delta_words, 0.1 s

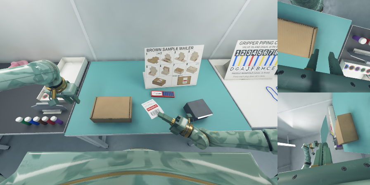R 110 503 212, -85 -1 53, 0 100 2, 0. L -335 468 271, 1 100 1, -100 1 -2, 28. Base. Head 0 55. Camera 668, 0 82 57, 100 0 0

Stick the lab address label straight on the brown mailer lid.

R left 64 down 4 away 9 cw 5 open 1 L right 0 B500500500 E500500
